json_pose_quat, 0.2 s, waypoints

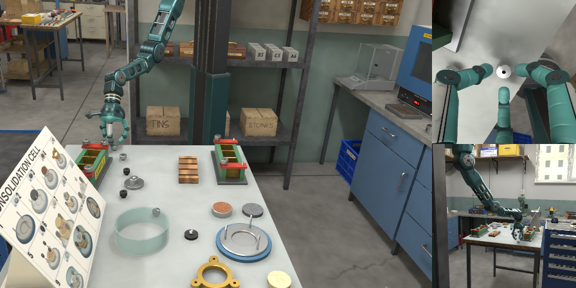R 510 306 885, 0 0 -100, -53 -85 0, 37, tips 0 -27 153, 23 13 152, -23 13 153. Base. Camera 939 1665 1538, -51 -75 -42, -84 54 7
{"arm": {"position": [0.510, 0.306, 0.885], "rotation": [0.002, -0.961, 0.277, 0.000], "gripper": 0.037, "thumb": [0.000, -0.027, 0.153], "index": [0.023, 0.013, 0.152], "middle": [-0.023, 0.013, 0.153]}, "base": [0.000, 0.000, 0.000]}

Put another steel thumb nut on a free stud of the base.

{"arm": {"position": [0.510, 0.306, 0.868]}}
